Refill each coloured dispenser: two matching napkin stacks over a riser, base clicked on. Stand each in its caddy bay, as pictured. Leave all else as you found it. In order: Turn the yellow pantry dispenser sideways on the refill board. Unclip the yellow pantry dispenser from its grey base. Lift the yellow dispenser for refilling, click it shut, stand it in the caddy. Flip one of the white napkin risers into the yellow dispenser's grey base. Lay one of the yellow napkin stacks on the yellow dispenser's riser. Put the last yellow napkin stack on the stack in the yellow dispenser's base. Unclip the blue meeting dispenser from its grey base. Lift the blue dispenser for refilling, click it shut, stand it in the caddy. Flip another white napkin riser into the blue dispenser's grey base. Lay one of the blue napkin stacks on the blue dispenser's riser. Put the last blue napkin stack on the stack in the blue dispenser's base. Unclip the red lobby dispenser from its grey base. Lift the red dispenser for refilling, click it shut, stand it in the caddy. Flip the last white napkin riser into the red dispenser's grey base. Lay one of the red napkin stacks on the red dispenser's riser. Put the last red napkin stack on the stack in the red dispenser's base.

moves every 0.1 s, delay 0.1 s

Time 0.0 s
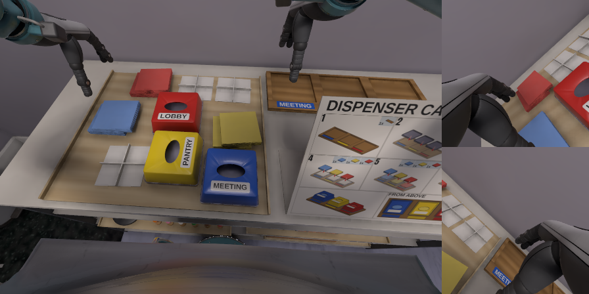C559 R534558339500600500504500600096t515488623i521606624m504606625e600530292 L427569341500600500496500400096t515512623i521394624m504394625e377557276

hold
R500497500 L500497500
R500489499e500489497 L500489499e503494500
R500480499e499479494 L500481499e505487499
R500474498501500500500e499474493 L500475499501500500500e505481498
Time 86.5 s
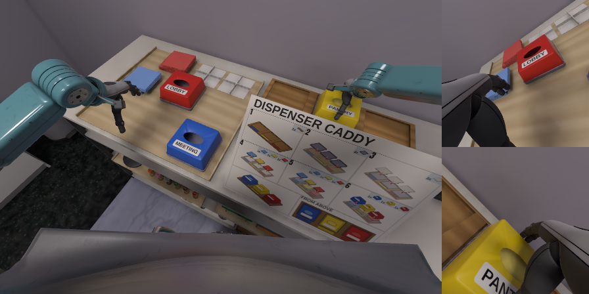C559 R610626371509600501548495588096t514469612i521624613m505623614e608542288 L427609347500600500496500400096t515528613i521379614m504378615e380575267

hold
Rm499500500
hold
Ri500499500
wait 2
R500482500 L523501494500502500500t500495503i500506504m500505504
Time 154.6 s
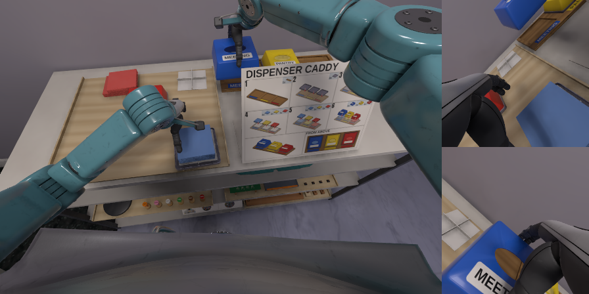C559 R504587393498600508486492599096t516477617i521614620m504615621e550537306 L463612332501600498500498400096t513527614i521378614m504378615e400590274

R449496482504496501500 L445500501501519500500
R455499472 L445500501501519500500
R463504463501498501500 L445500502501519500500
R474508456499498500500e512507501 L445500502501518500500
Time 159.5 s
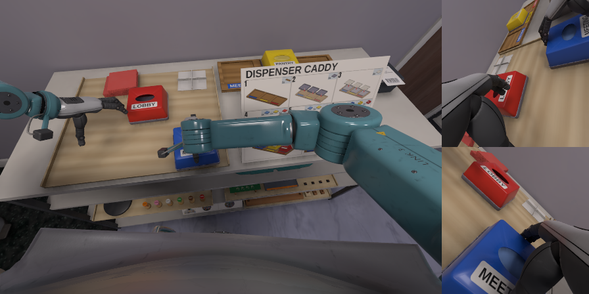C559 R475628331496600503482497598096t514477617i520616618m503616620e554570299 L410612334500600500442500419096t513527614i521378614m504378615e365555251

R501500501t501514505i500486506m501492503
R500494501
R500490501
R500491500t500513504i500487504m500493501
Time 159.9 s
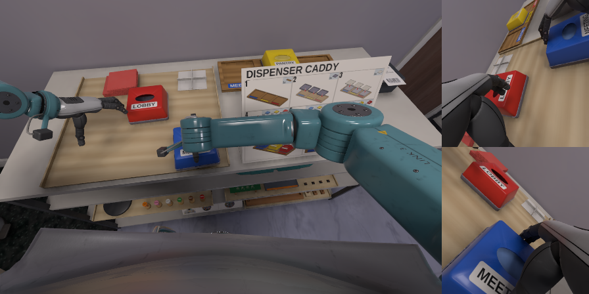C559 R476625331497600503482497598096t516477617i521615620m504615621e555569299 L410612334500600500442500419096t513527614i521378614m504378615e365555250

Ri500488504
Rm500494501
Rt499512504
hold
R500490501
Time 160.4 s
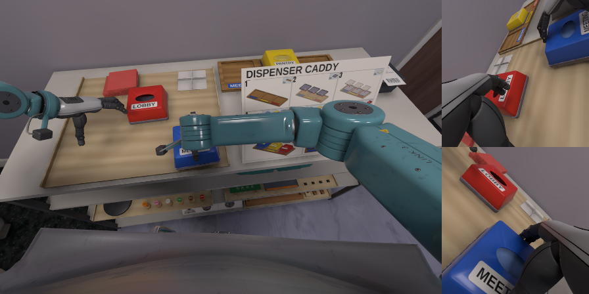C559 R476624331497600503482497598096t516478617i521615619m504616620e555569299 L410611334500600500442500419096t513527614i521378614m504378615e365555250

R500473502500501500500e501485507
R501462509500502500500e500478510
R502460518500503500500e499477509
R502466529500505500500e496480507
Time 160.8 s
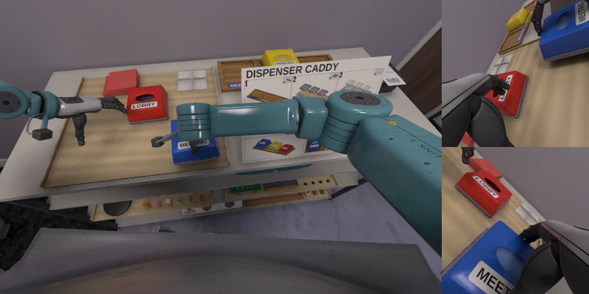C559 R476615332497600503484497599096t516478617i521615619m504615620e555563302 L410611334500600500442500419096t513527614i521378614m504378615e365555250

R503474539500508500500e491483505
R503481545500509500500e488485503
R504484548500509500500e484486502
R503488538500507500500e486490501
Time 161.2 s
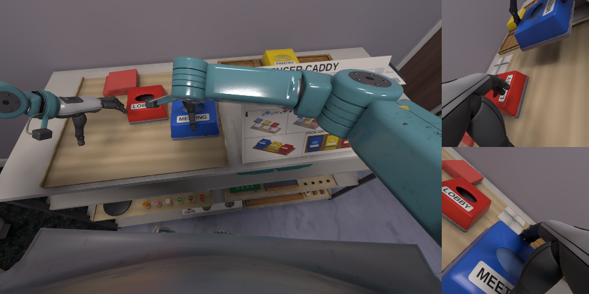C559 R477603350498600502495498600096t516478617i521615619m504615620e550554304 L410611334500600500442500419096t513527614i521378614m504378615e365555250

R502494519e493495501
hold
hold
hold
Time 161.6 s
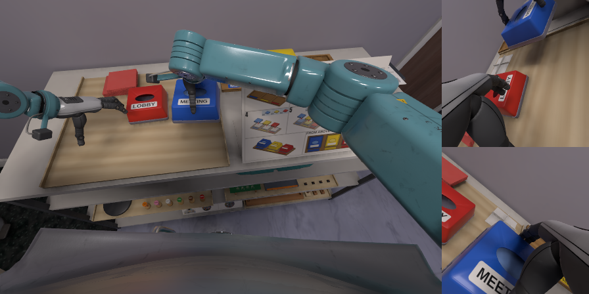C559 R478600357498600502500498600096t516478617i521615619m504615620e548553304 L410611334500600500442500419096t513527614i521378614m504378615e365555250

hold
hold
R499499499
Rt498513504m501494501
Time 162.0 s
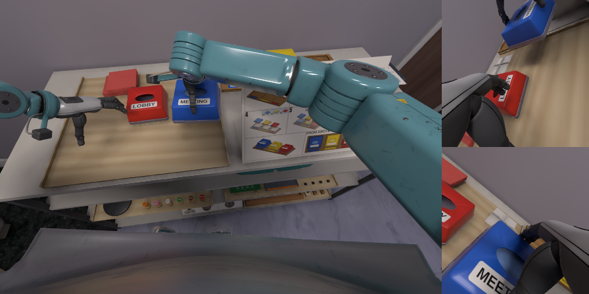C559 R478601357498600503500497600096t516478617i521615619m504615620e548553304 L410611334500600500442500419096t513527614i521378614m504378615e365555250

hold
hold
B501500503
B503499512
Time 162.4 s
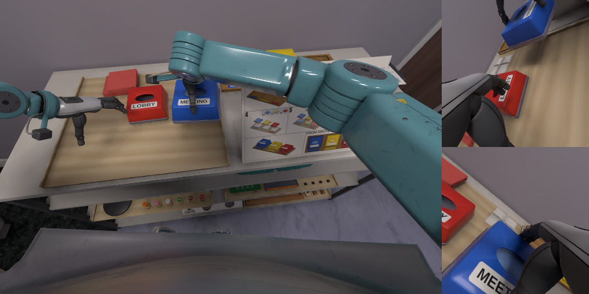C559 R478600357498600503500497600096t515478617i522615619m505616620e548553304 L410611334500600500442500419096t513527614i521378614m504378615e365555250

B506498524
B509498537
Rt501513504 B512497548
B515497557
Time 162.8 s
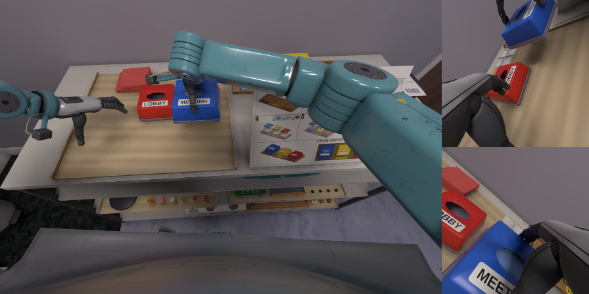C559 R478600357498600503500497600096t515478617i522615619m505616620e548553304 L410611334500600500442500419096t513527614i521378614m504378615e365555250

B517497564
B518496569
B518496572
B519496573
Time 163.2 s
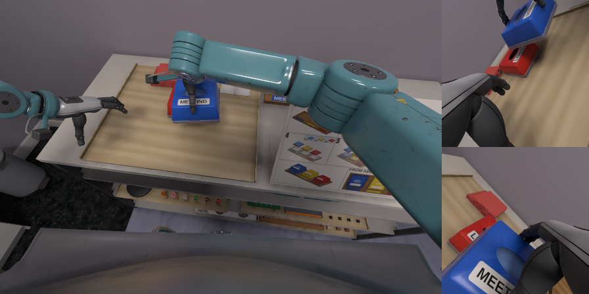C559 R478600357498600503500497600096t516478617i522615619m505616620e548553304 L410611334500600500442500419096t513527614i521378614m504378615e365555250

L500500500 B519496571
B517496568
B515497562
R500499499 B514497554
